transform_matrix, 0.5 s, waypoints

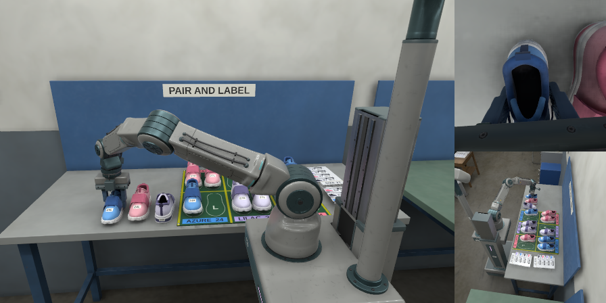R 626 -328 32, 1 0 -100, -100 1 -1, 50. Base. Camera 304 646 585, -9 -94 -34, -100 9 1
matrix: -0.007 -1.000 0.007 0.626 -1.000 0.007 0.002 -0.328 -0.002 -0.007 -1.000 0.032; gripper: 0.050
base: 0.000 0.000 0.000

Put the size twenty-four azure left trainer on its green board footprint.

matrix: -0.008 -1.000 0.005 0.626 -1.000 0.008 0.001 -0.328 -0.001 -0.005 -1.000 0.122; gripper: 0.038
